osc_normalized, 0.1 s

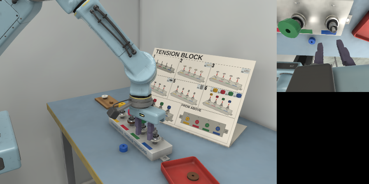R 501 -290 79, -1 1 -100, 27 -96 -1, 33. Camera 161 -805 427, 51 79 -34, 84 -54 0

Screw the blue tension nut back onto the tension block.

[-0.059, 0.107, -0.021, 0.002, -0.003, -0.118, -0.01]
